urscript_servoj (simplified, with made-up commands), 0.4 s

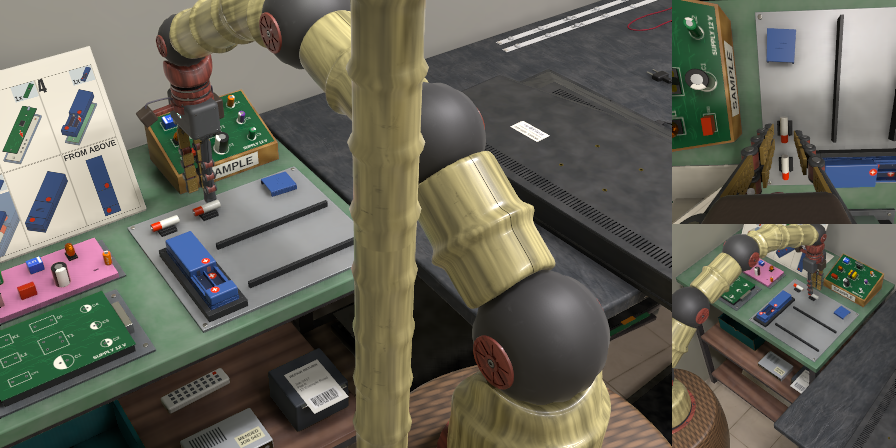R joints -13 55 14 52 0 59 90, 804 177 64, 1 0 -100, -98 -22 -1, 31. Torso joints 302. Base. Camera -466 390 965, 74 -27 -62, -35 -94 -2
servoj([-0.2235, 0.9539, 0.2390, 0.9073, 0.0007, 1.0276, 1.5731])
rq_move(194)
set_torso([0.302])
set_base([0.000, 0.000, 0.0000])

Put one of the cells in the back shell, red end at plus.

servoj([-0.2219, 0.9660, 0.2425, 0.9031, -0.0003, 1.0178, 1.5895])
set_base([0.000, 0.000, 0.0002])
